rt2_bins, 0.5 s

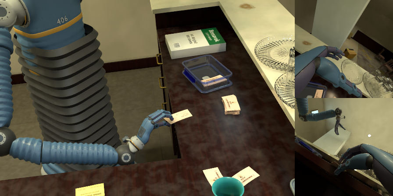R 665 28 761, 30 94 -19, 6 18 98, 28, tips 15 21 144, 23 63 142, 6 64 142, -10 64 138. L 670 364 1257, 92 -18 -34, -14 -98 13, 116, tips 15 27 139, 23 -111 142, 6 -111 142, -11 -111 137. Camera 1545 -929 1755, -60 58 -55, 74 66 -11

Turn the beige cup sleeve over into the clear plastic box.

0 128 128 128 128 128 128 234 128 134 128 128 121 128 128 121 128 128 121 128 128 128 128 128 128 128 0 128 128 128 128 128 128 128 128 128 128 128 128
